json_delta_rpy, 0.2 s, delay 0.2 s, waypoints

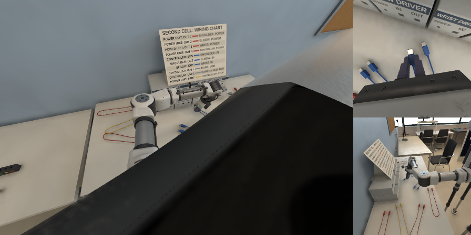R 580 -482 51, 34 6 -94, 18 -98 0, 14. Base. Head -37 51. Camera 230 -46 634, 50 -38 -78, -60 -80 0

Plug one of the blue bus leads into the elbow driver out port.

{"arm": {"position": {"x": 4.9, "y": 15.6, "z": 18.2}, "rotation": {"roll": 0.3, "pitch": -0.9, "yaw": -26.9}, "grip": 0.00}}
